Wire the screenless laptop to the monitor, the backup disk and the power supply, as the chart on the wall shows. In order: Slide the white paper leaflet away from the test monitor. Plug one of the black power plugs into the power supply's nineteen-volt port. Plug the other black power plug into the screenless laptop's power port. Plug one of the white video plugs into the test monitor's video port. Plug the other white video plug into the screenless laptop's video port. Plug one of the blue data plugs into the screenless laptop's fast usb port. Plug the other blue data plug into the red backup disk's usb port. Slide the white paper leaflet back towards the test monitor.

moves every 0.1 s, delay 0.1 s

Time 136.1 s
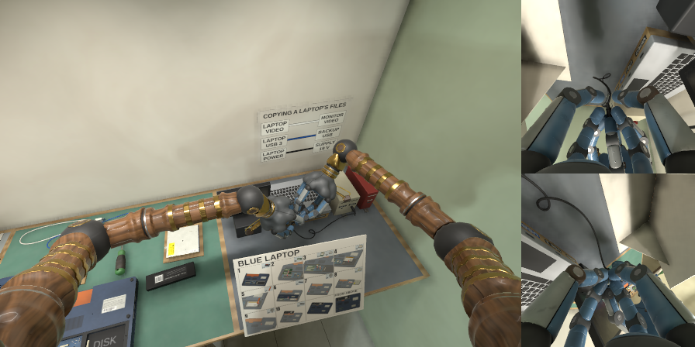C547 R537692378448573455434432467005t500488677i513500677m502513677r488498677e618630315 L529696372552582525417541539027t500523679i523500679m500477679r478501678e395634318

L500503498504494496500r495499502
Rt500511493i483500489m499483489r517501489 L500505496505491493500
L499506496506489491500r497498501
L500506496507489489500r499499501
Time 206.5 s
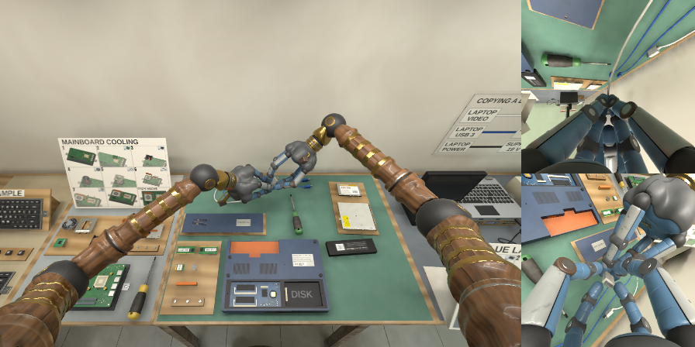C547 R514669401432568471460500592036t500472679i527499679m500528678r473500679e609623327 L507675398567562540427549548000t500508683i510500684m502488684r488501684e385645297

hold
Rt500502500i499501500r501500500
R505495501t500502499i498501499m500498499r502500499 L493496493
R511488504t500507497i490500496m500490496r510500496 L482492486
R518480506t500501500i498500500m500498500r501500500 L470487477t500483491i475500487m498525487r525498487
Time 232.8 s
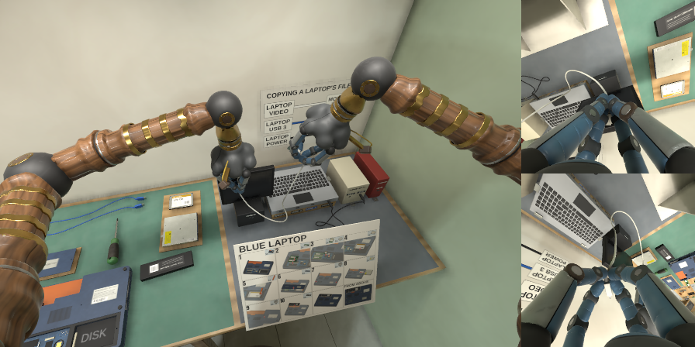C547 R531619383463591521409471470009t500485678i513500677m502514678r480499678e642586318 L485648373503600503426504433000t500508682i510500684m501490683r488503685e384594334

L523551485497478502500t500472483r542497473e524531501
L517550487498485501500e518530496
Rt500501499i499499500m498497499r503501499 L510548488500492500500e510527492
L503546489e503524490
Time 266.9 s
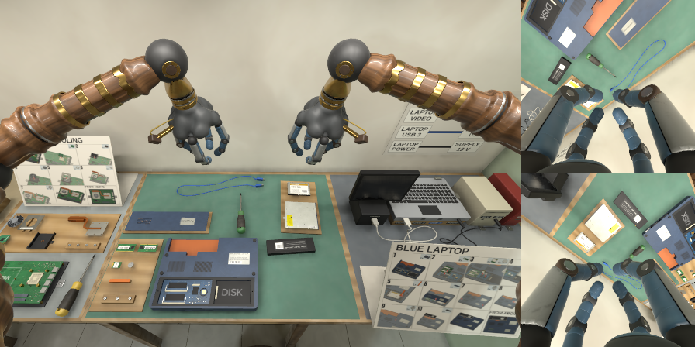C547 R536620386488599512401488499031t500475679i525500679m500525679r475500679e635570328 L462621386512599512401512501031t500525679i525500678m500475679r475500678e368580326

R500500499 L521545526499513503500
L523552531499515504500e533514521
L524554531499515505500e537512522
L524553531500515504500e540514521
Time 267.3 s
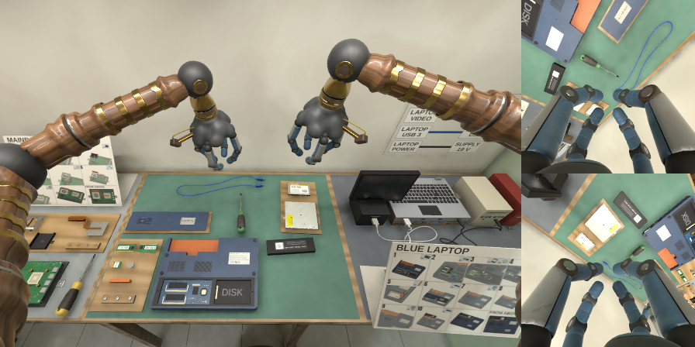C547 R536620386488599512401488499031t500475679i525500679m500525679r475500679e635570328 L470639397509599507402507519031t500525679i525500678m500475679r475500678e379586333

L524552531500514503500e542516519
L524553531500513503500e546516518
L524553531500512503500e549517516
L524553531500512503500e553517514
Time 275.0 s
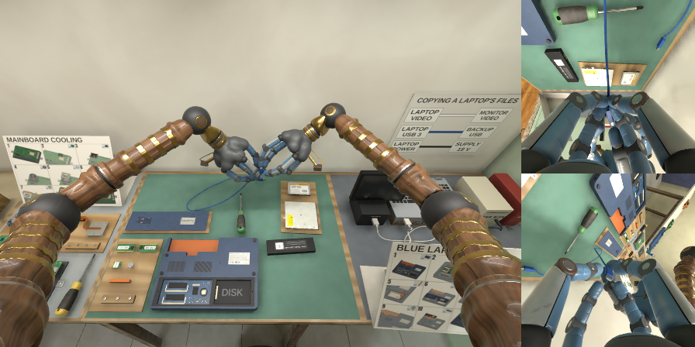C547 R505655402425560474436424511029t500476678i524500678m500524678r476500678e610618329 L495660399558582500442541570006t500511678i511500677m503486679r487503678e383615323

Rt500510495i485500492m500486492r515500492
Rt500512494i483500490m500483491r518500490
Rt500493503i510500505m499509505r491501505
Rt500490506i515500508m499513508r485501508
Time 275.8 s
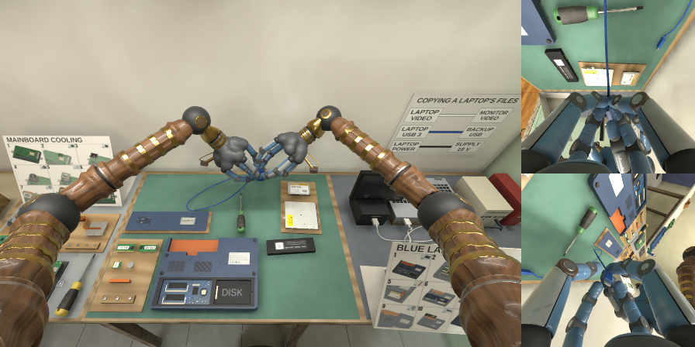C547 R503656401425561474435425512035t500473680i527499680m500527681r471500681e609619329 L494660399558582500442541570005t500511678i511500677m503487679r487503678e383615323

Rt500511499i490501499m500488498r513500497
Rt500508500i491501499m500490498r510500498
Rt500504498i492501496m500490495r509500496
Rt500508495i485501492m499483491r518500491
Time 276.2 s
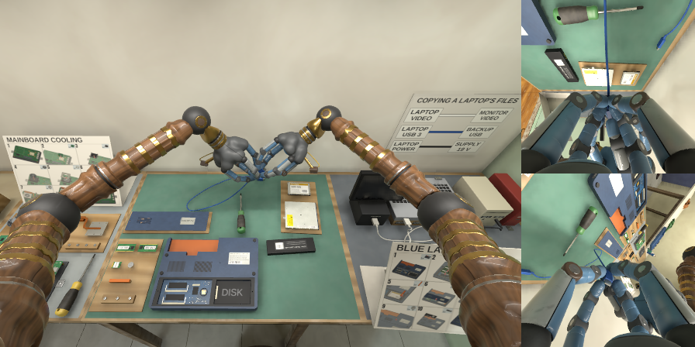C547 R503656401425561474435425512019t500483679i520499679m501521680r478500680e609619329 L494660399558582500442541570005t500511678i511500677m503487679r487503678e383615323

Rt500513492i480500488m499477487r524500486
Rt500513493r522502488 Lm497513492r512497493
Rt500510494i488500494m499484491r509503496 Lm497512493
Rt500511494m500483491
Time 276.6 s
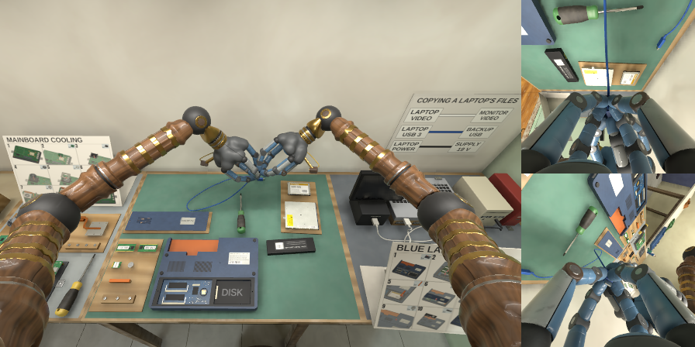C547 R503656401425561474435425512011t500485677i512500675m501515677r488498675e609619329 L495660399558582500442541570005t500511678i511500677m503487679r487503678e383615324

Ri488500493m500483490r509503495
Ri487500492m501482489r510503494
Rt500512493m501481488
Ri486499491 L499500498t500498498i496500497m497507495r507497496
Rm501480488r511503494 L498501498t500506500i506500500m497497498r497497499
Rt500513492i485499490 L498502498t500513501i513500502m497490500r489497500
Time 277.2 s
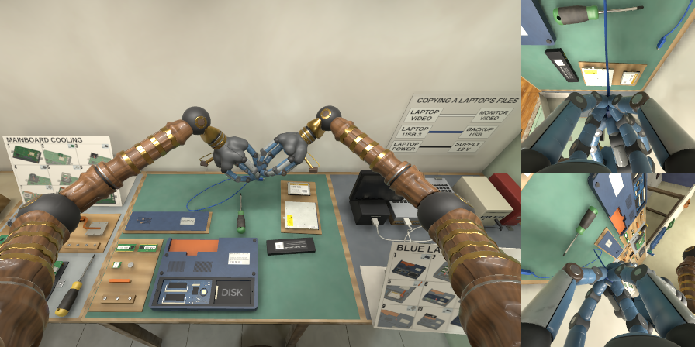C547 R503656401425560474435425512011t500485677i512500676m501515677r488498676e609619329 L494660399558582500442541570006t500512677i511500677m503486678r487503678e382615323

L497502498t500514502i514501503m497489501r488497501
L497501498m498489501r488497501
R500499498499501500500m503480487 L498501497t500503500m500495501r491498502
R500499498492507497500e499495503 L499501497501497499500i501500500m500499501r493498502
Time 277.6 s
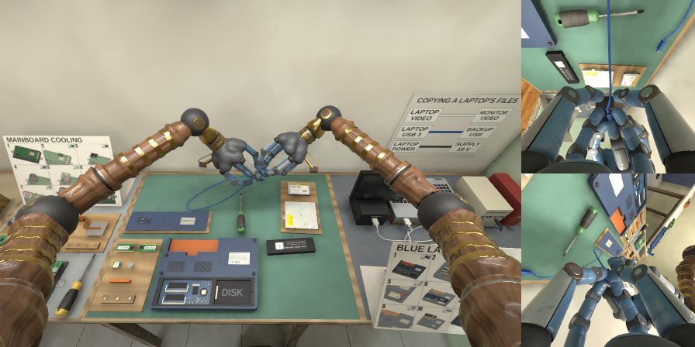C547 R503656401425560474435425512011t500485677i511500675m501515677r488498676e609619329 L493661399558582500442541570032t500526679i525500679m500474678r476501678e382616322

R499499498483514494500r510504495e501491505 L500501497501494498500
R500499499474521491500e503486506 L499501497501491497500m500501500
R500500499467526489500 L499502496501488496500
R501499499465528489500e501488506 L499502496501487496500
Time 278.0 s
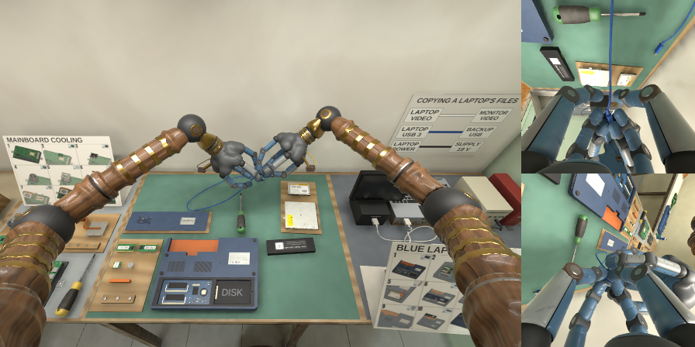C547 R503657401425561474436441549010t500485677i512500675m502515677r488499676e611616330 L493662398560580507436543564032t500525679i525500679m500474679r470500680e380619318

R500500499464529488500 L500502495501488495500r501498500
R501499499467526489500 L500502496501489495500r502498500
R500499499473521491500e499491505 L500502496501491496500r503499500
R500499499482515494500t501513492m504479487r509502495 L499500497501494497500r503501499
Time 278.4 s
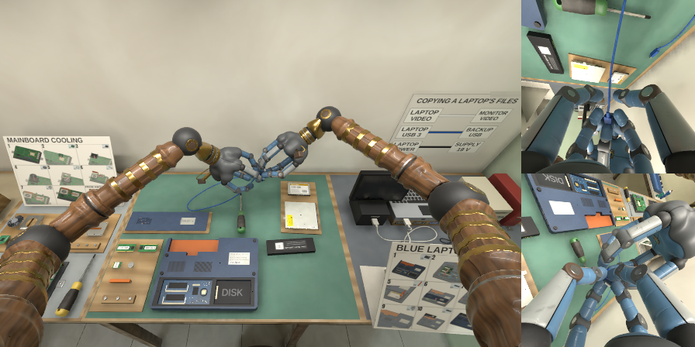C547 R503657401425560474459488590010t500485677i511500675m501515677r488499676e613612331 L492664398563575519429547552031t500525679i525500679m500475679r471499680e377627310

Lr503501499
L500500499500499500500
L501500499
R500500499500500500500t501509495i490499494m503485492r501502500
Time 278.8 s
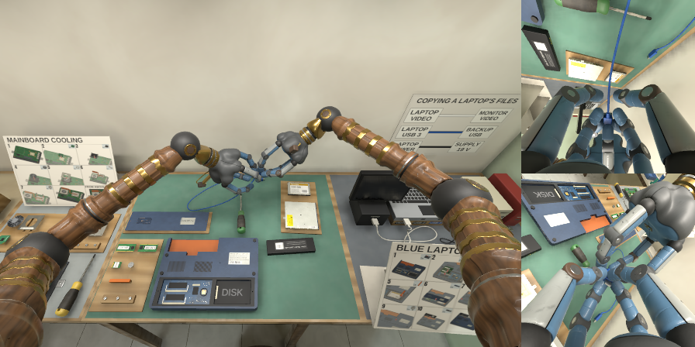C547 R503657401424560474467499594010t500485677i511500675m502515677r488499676e614610332 L492664397564574522427548550031t500525679i525500679m500475679r474500679e377630307

Rt501509494m504485491
Rt501509494
Rt501510495r502500499
L501499499
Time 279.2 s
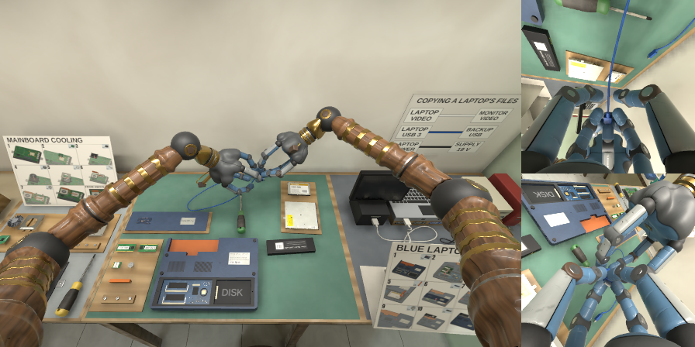C547 R503657401425560474467500594011t500484677i511499675m502514677r487500677e613610332 L492664397564574522427548550031t500525679i525500679m500475679r475500679e377630307

hold
hold
Rt501510493i489500493m504486491
hold
L500499499501500500500
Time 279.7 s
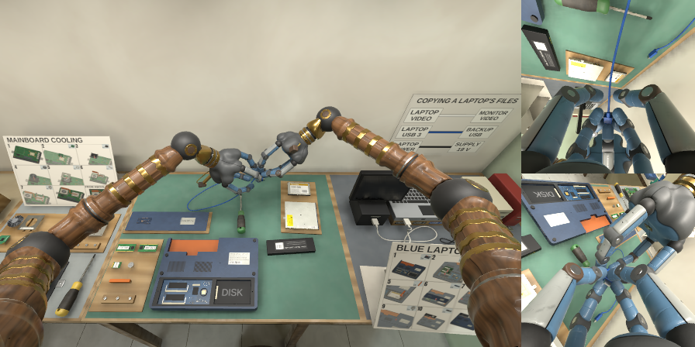C547 R503657401425560474467500594011t500484678i511499675m502514677r487500677e613610332 L493664397564574522427548550031t500525679i525500679m500475679r475500679e377630307

L500498499504499503500
Rt501511495m504486492r502499499 L499498498506497506500
L499497497507497508500e497492505
L499497498507497508500
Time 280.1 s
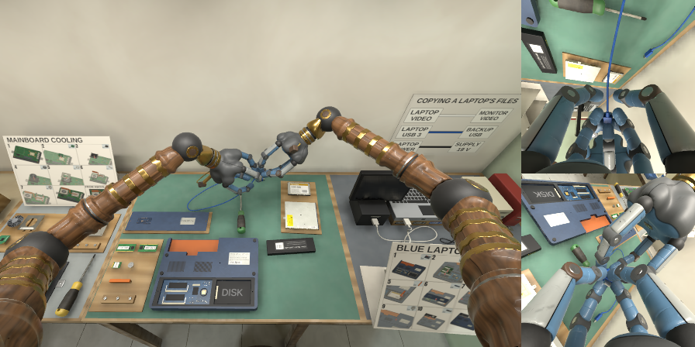C547 R503657401425560474467500594011t500484677i511499675m502514677r487500677e614610332 L492663398560576527424542550031t500525679i525500679m500475679r475500679e376629307

Rt501511494 L500498499505498505500
hold
hold
hold
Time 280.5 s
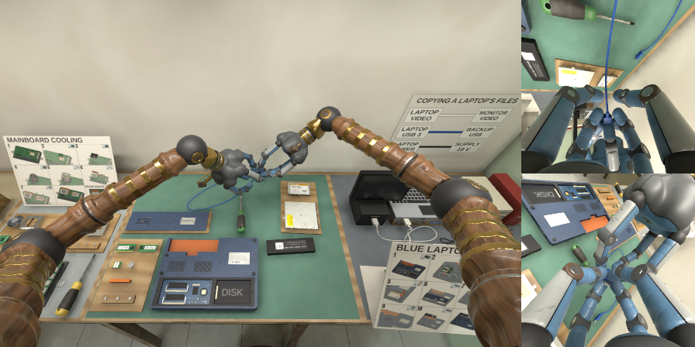C547 R503657401424560474467500594011t500484678i511500675m502514677r486500677e613610332 L492663398553578534420533551031t500525679i525500679m500475679r475500679e375627308

Rt501511493r502498498 L500499499499501500500t500495500i494500500m500506500r505500500
L501498499t500490500i489500500m500511500r511500500
Lt500489500i488500500m500512500r512500500
L502498499t500498499i495500498m500505498r504500498
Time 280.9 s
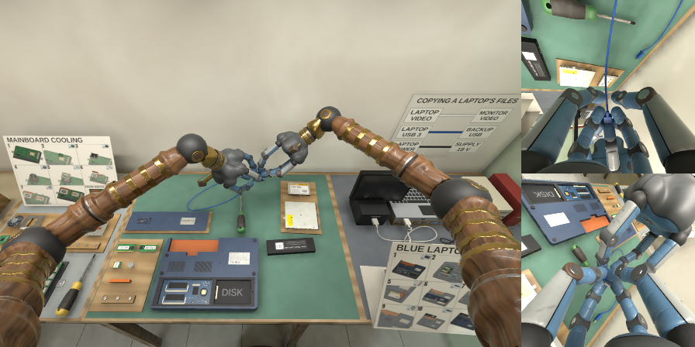C547 R503657401425560474467500594011t500484677i511500675m502515677r486499677e613610332 L492663398553578532421533551018t500519679i519500680m500481680r481500679e375627309

L503497500t500492495i486500492m500514492r513500492
L503497500t500485491i477500486m500524485r523500486
Lt500481490i473500483m499528482r527499483
L501498499i477500485
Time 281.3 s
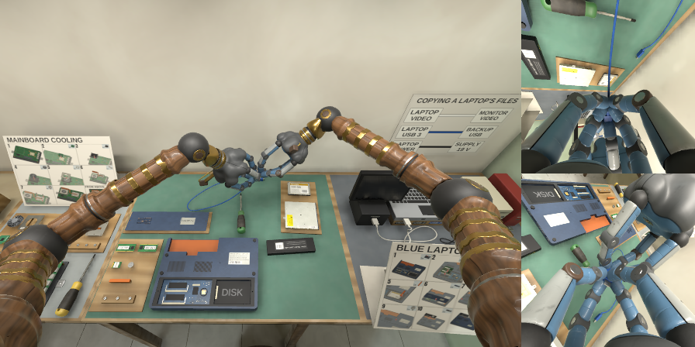C547 R503657401424560474467500594011t500484677i511500675m502515677r486499677e613610332 L493662398553578532421533551004t500512676i509500676m502488677r489502676e376626310

L501498499i477500484r524498484
hold
Rt501512492i488500492m504484490r504499498
Rt501511494i490500494m503486492r503499499
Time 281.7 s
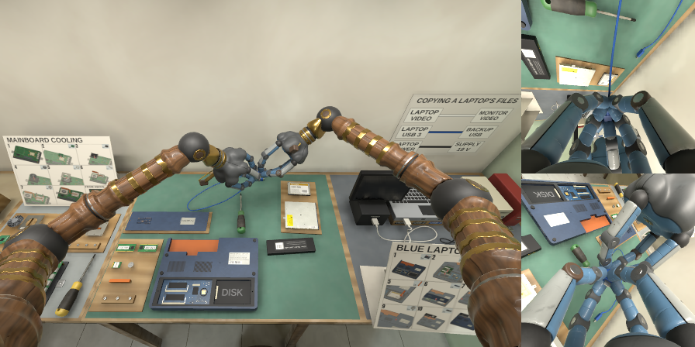C547 R503657401424560474467499594011t500484677i511500675m502515677r486499677e614610332 L493662398553578532421533551004t500511676i508500676m502488677r489502676e376626310

Rt501511494
Rt501511494
Rt501512492i488499493m504484490r504499498
Rt501514491i486499491m504482488r506499497
Rt501511493i489500493m503485491r505499497
Rt500504498i496500498m501495497r501500499
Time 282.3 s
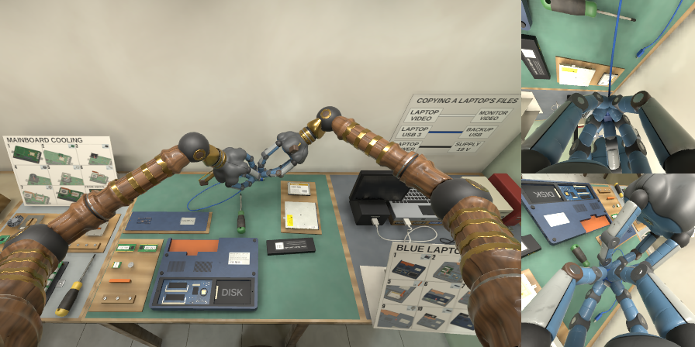C547 R503657401424560474467500594010t500484677i511500675m502514677r487499677e614610332 L493662398553578532421533551004t500511676i508500676m502488677r489502676e376626310

Rt500499500i501500500m500501500r499500500
Rt500499500i501500500m500501500r498500500
Rt500498500i502500500m500502500r498500500
Rt500498500i503500500m500502500r497500500
Rt500495500i507500501m500506500r493500501
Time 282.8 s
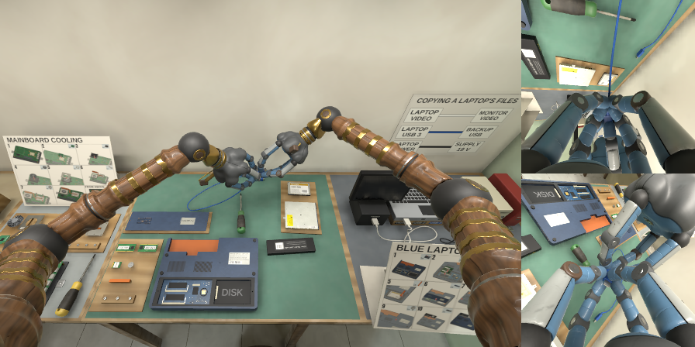C547 R503657401424560474467500594015t500482678i513500675m502516677r485499677e614610332 L493662398553578532421533551003t500511676i508500676m502488677r489502676e376626310

Rt500494501i508500502m499507501r493501501
Ri508500503r494501501
Rr496501501
Ri504500502m499502501
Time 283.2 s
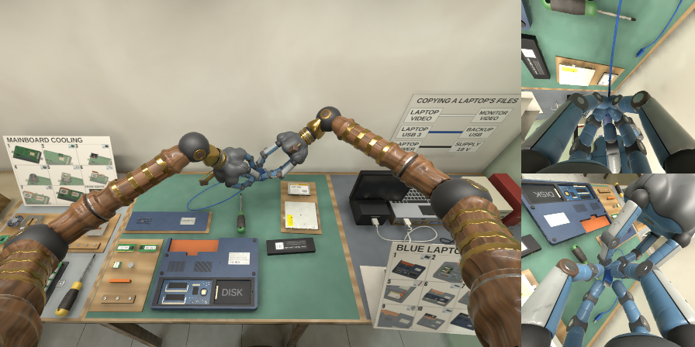C547 R503657401425560474467500594027t500476678i520500677m501523678r478499678e613610332 L493662398553578533421533551003t500511676i508500676m502488677r489502676e376626310

hold
hold
R508492501t500499500i502500500r499500500 L492487499
R517485504m500501500 L482474499
R526479506 L473460499
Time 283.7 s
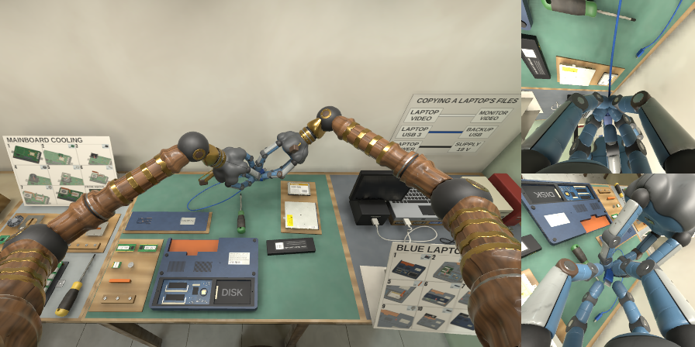C547 R504656402424560474467500594030t500476678i524500679m500524679r476500678e614609331 L492660398553578533421533551003t500511676i508500676m502488677r489502676e375625310

R529479504499501498500e511484500 L468452499e479473500
R518492490496509489500e519480496 L465448499e477469500
R501510478492518479500e520476497 L466449499
R488524486490523475500e504472508 L471457498
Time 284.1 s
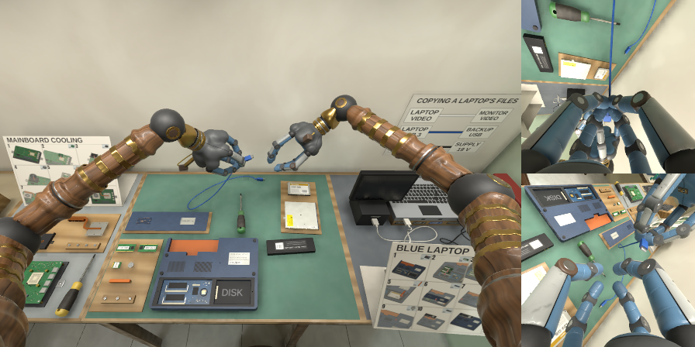C547 R514650402427565477473504596031t500475678i526500678m500525679r475500678e621603330 L479641398553578533420533551003t500511676i508500676m502488677r489501676e366615308

R481532504491526475500e483469522 L478468498
R477537524494528475500 L488483501
R477538537496529476500 L496495501
R478538542498531478500 Lt500487492i480500486m498523485r521499486
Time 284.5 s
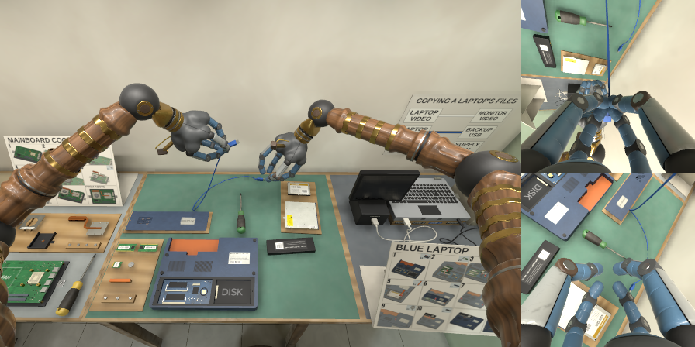C547 R508664404450586491516520597031t500475678i526500678m500525679r475500678e617590338 L469627398553578533420533551003t500511676i508500676m502488677r489501676e360607308

R478538542501532479500e431484531 Lt500492495i487500492m498516491r514499492
R478537540504532480500 Lt500495497i492500495m498511494r509499495
R478534539506531481500e421510516 Lt500493496i490500494m498513492r511499493
R482530532506527484500e427519507 Lt500502502i504499503m498499502r496499502
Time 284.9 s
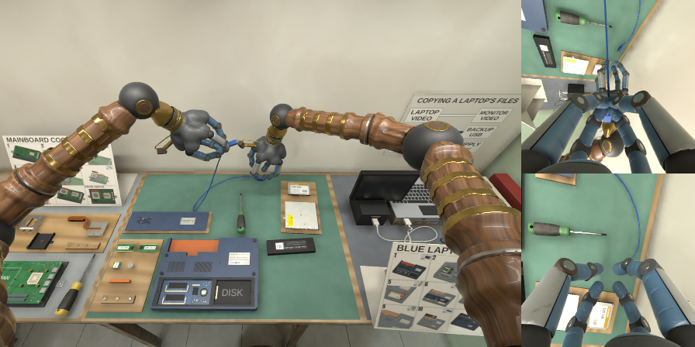C547 R499681423479598506562509578031t500475678i526500678m500525679r475500678e588584350 L469627398553578532421533551005t500512677i509501676m502488677r489501677e361607307

R487525524506521488500e436514503 L501499499t500501500i500499500m498502499r501499499
R494514514505512493500e460508500 Lt500492496i489499493m498514492r513499493
Lt500484490i477500484m499526483r525499484
R503500499502501500500 Lt500482489i475500483m499527481r527498482
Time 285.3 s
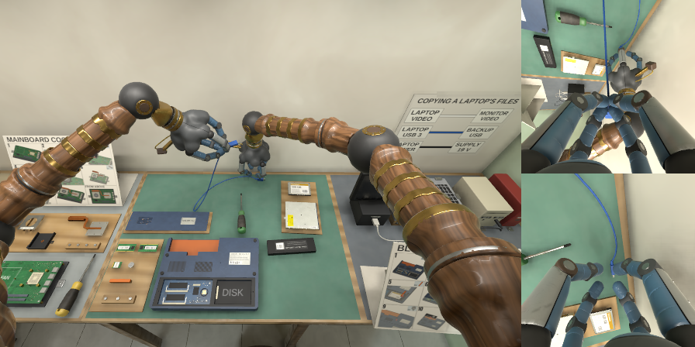C547 R494692435500599515583492555031t500475678i526500678m500525679r475500678e564589352 L470627398553578532421533551006t500513677i510500677m501487678r488502677e361607307

Lt500489493i482500489m498520487r519498488
Lt500490494i484500490m498519488r517498490
hold
Li483500489r518499489
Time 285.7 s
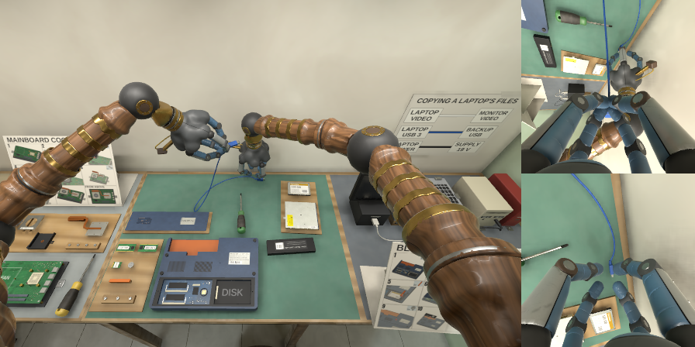C547 R494692435500599517584491554031t500475678i526500678m500525679r475500678e564589352 L469627398553578533421533551004t500511677i509500676m502488678r489501677e361607307

R501500498 L501500499t500489493
hold
L501499499m498520487
hold
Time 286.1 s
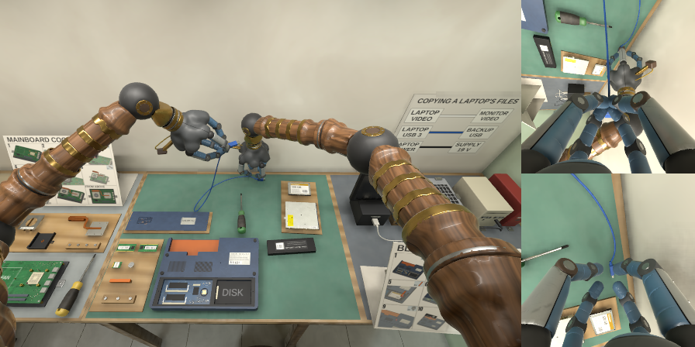C547 R494693435500599517584491554031t500475678i526500678m500525679r475500678e564590352 L469627398554578533421533551004t500511677i509500676m502488678r489501677e361607307

Li482500489m498521487r519499488
Lt500488493i482500488m498521486
R501492496t500494500i505500500m500506500r494500500 L500500500500501500500i481500488
R501478491i506500500r493500500 L496501502499502498500m498522485r520499487
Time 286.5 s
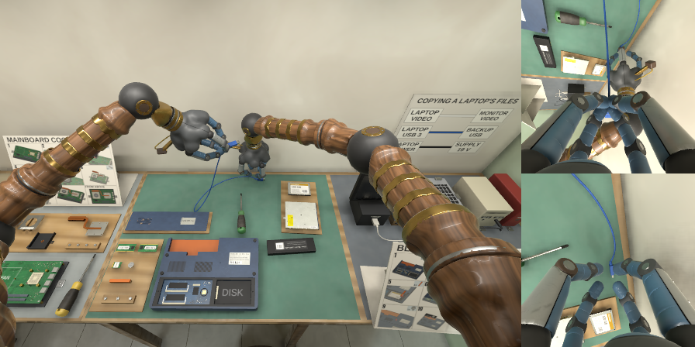C547 R494693435500599517584491554031t500475678i526500678m500525679r475500678e564590352 L469627398553578533421533551004t500511677i509500676m502488678r489501677e361607307

R501462487500501501500 L492503504499504495500
R499449482499502505500e526474502 L488505506499506493500
R497443480497505513500e538475499 L486506507499507493500
R496444482495509522500 L485507508499507492500
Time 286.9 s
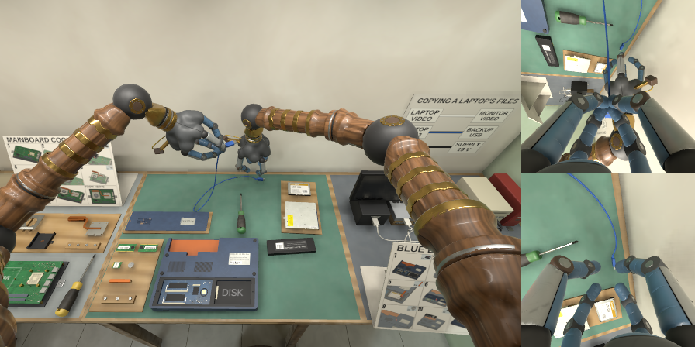C547 R493678430497598517585493553043t500469678i531500678m500531679r469500678e574581353 L466629400560575528426539555004t500511677i509500677m502488678r489501677e361611304

R495447484492511529500 L486508509499507492500m498521486
R494448485490512532500e547518485 L486508509499507492500i482500488r519499488
R494448485488511532500e541522483 L486507508499507492500
R493448485487510531500e533528482 L485507508499507492500
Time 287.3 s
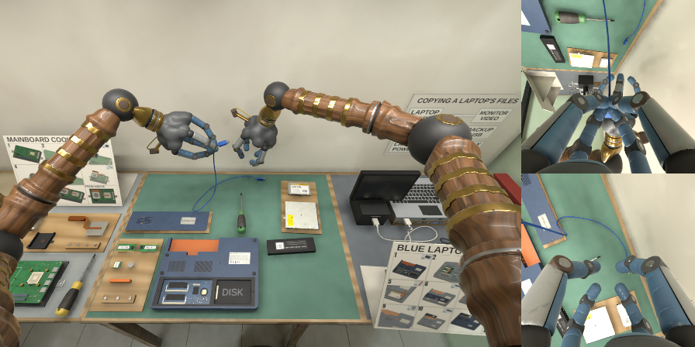C547 R489655423463592511587531538043t500469678i531500678m500531679r468500678e597580348 L459632404572567519438548562004t500511677i509500677m502488678r489501677e362617302

R492448485486509531500e525535482 L485507508499507492500
R492449485484508531500e518538482 L485507508499507492500m498521487
R487456486484506529500e506538486 L486508508499507493500
R477469487486504524500e492536492 L486507509499507493500
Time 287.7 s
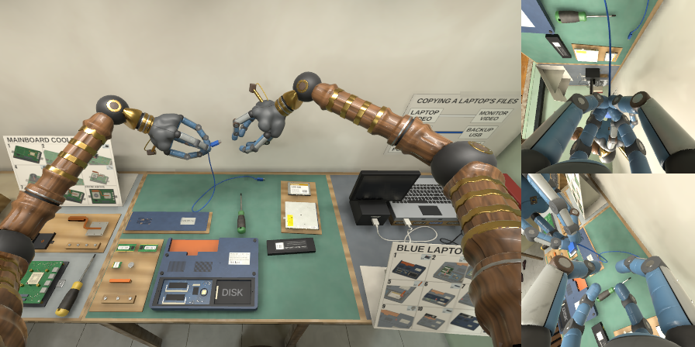C547 R485632416427569502568572515043t500469678i531500678m500531679r468500678e610593340 L453635408581557510452556567004t500511677i509500677m502488678r489501677e365621303

R468487490489503517500e481529499 L487507508499506493500
R465504494494501509500e476519504 L489506506499505494500
R472510497e478512505 L493503503499503496500t500489493i483500489m498520487
R487506498e487506503 L497500501
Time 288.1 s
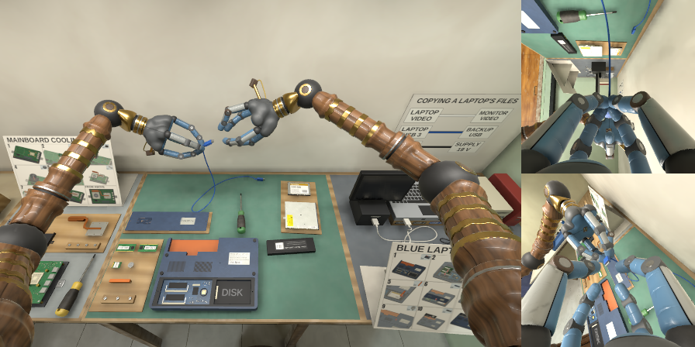C547 R472625412413549497549587500043t500469678i531500678m500531679r468500678e605603339 L447638411587548501465562570004t500511677i509500677m502488678r489501677e369621307

Re495503501 Lr518499489
L503498498
R502499498 Lr519499488
hold
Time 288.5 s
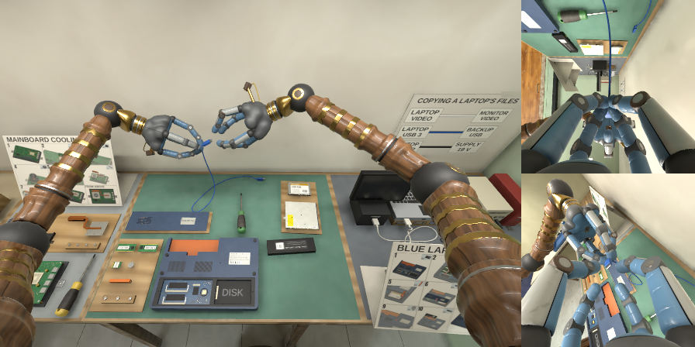C547 R469626412413548497548588500043t500469678i531500678m500531679r468500678e603604339 L446638411588547500466563570004t500511677i509500677m502488678r489501677e370621308

hold
hold
hold
hold
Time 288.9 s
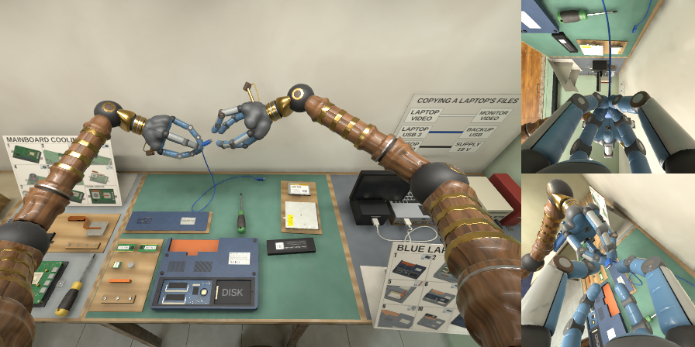C547 R468626412412548497548588500043t500469678i531500678m500531679r468500678e603605339 L446639411588547500466563570004t500511677i509500677m502488678r489501677e370621308

R496501499500498501500m500499500
R489505500500497501500t500504500i496500500m500495500r504500500
R483509501500496500500
R480510500501495500500t500504500i496500500m500495500r504500500
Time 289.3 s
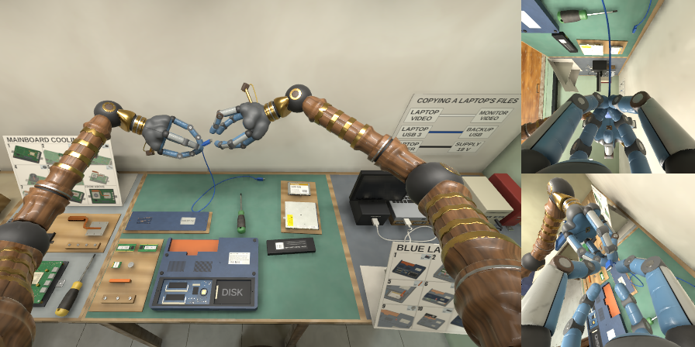C547 R466627412412547494547588501041t500470679i531500678m500530679r469500678e599606340 L446638412588547500466563570004t500511677i509500677m502488678r489501677e370621308

R482508499501496500500t500504500i496500500r504500500
R487506498t500502499i496500498m500496498r504500498e485498505
R492504497t500508496i487500494m500487493r513500494
R495502497t500501500i499500500m500498500r501500500
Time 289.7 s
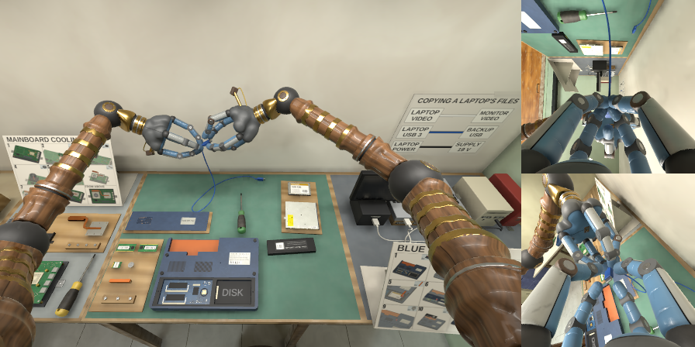C547 R458632412413548490548588504031t500475678i526500678m500525679r474500678e592606343 L446639411588547500466563570004t500511677i509500677m502488678r489501677e370621308

R497501498t500505498i492500497m500492497r508500497
Rt500510495i486500493m500486493r514500493
Rt500499501i502500501m500502501r498500501
R502499499t500493504i509500505m500510505r491500505
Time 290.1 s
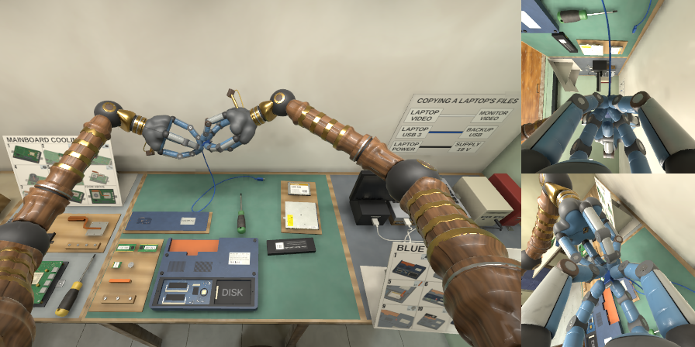C547 R456633412413548490548588504013t500482675i516500674m500514674r484500674e590606343 L446639411588547500466563570004t500511677i509500677m502488678r489501677e370621308

Rt500491505i511501506m500514507r489501506
Ri506501503m500508503r494501503
R502498498i501501501m500502501r499500501
R503498498i499500499
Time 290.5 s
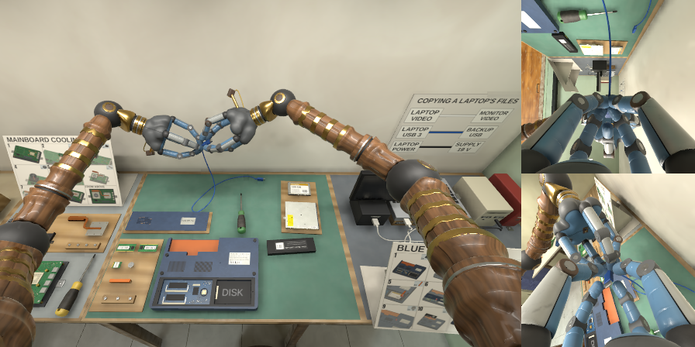C547 R456633412413548490548588504030t500475679i526500679m500525679r474500679e590606343 L446639411588547500466563570004t500511677i509500677m502488678r489501677e370621308

hold
hold
hold
Rt500506500i495500501m500493500r507500500
Rt500511500i489500501m500488500r512500500
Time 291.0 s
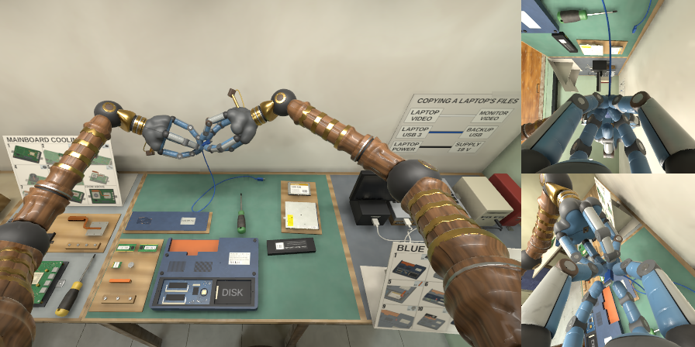C547 R457633412413548490548588504030t500475679i524500679m500525679r475500679e591606343 L446639411588547500466563570004t500511677i509500677m502488678r489501677e370621308

R501499499t500507500i493500500m500493499r507500499
Rt500506498i492500496m500491496r509500496
Rt500510494i485500491m500484491r516500491
Rt500515492i478500487m500478488r523500487
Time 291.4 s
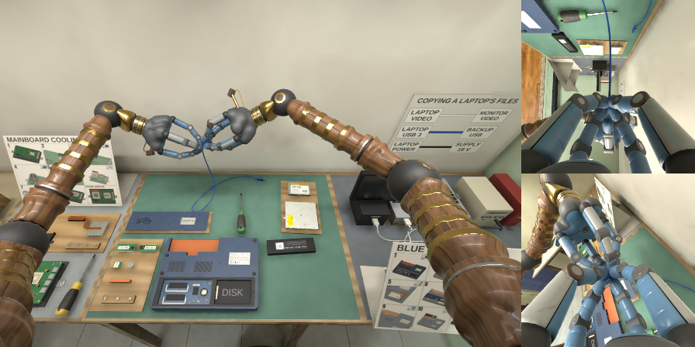C547 R456633412413548490548588504009t500485678i517500679m500514677r484500679e591606343 L446639411588547500466563570004t500511677i509500677m502488678r489501677e370621308

Ri478500487m500481489r523500487
hold
Rt500511493
Rr522501486
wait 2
L500500498t500491494i485500490m499518488r516499490
L499500498t500500498i498500496m499506494r504499496
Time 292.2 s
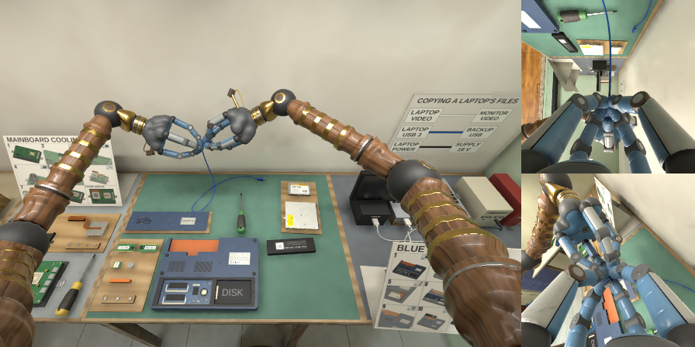C547 R456633412413548490548588504004t500488677i516499678m500511677r486500678e591606343 L446639411588547500466563570004t500511677i509500677m501488678r489501677e370621308

L498501498t500510501i512500501m499492499r490499500
L497501498t500513502i516500503m499487501r486499502
L497501498m499486502r485499502
L499500498m499492502r492500502
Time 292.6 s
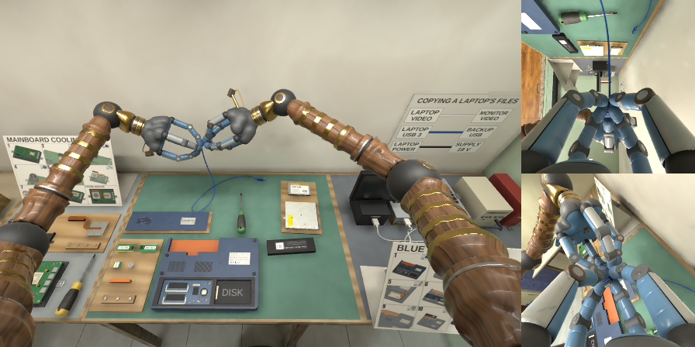C547 R457633412413548490548588504004t500488677i516499678m500511677r486500678e591606343 L445639411588547500466563570018t500520678i517500677m501482677r482500677e370621308

L500499498500500504500
L501497498500499508500
L503495498500498512500
L503494498499497514500e492478508
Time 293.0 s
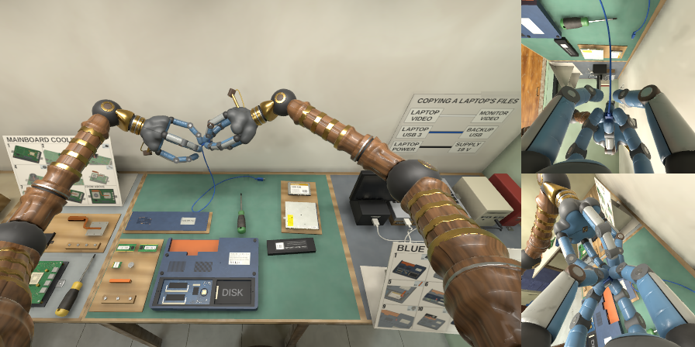C547 R457633412413548490548588504004t500488677i516499678m500511677r486500678e591606343 L444640411585552501462561570031t500525679i525500679m500474679r474500679e369619308

L503495498499497516500e492474509
L502495498499497516500e494475510
L503495498499497516500e496475511
Ri478501486 L503495498500497515500e497475512
